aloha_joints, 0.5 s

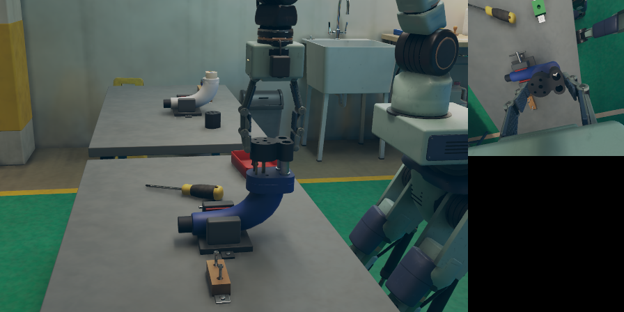R joints -25 23 5 103 -3 54 -60, 445 232 199, 0 0 -100, -100 -2 0, 79. Torso joints 345. Base. Camera 662 1175 476, -15 -94 -30, -99 15 2
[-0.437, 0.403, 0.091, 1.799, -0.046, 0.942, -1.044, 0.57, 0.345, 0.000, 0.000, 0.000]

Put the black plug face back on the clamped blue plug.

[-0.438, 0.443, 0.091, 1.826, -0.053, 0.874, -1.038, 0.50, 0.345, 0.000, 0.000, 0.000]
